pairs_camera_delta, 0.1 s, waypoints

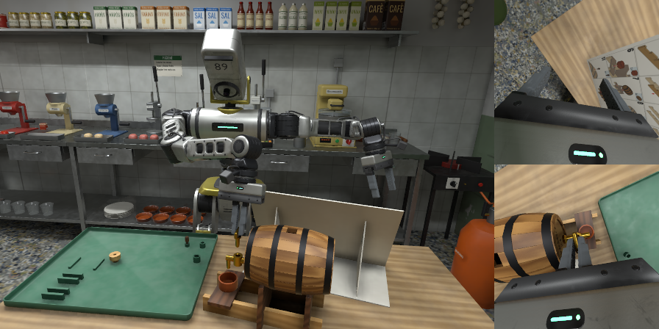R -23 165 788, -11 99 0, -96 -10 25, 7. L 446 84 1018, 22 97 0, -77 18 -61, 95. Base. Camera 1403, 2 -96 -29

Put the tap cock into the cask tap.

R: position x=-1 y=+12 z=+3 rotation rx=-0.1 ry=-0.2 rz=-0.2 grip=-7 | L: position x=-1 y=+0 z=+0 rotation rx=+0.2 ry=-0.1 rz=-0.1 | base forward=+0 left=+0 turn_left=+0.0
